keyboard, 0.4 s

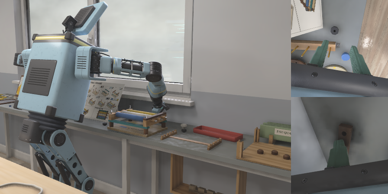R 114 487 2027, 20 89 41, -48 45 -75, 0. L -610 343 2199, 0 100 1, -72 0 -69, 46. Base. Camera 1274, 0 16 99, 100 -1 0

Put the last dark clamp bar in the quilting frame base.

R> f1 s29 k10 q8 j3
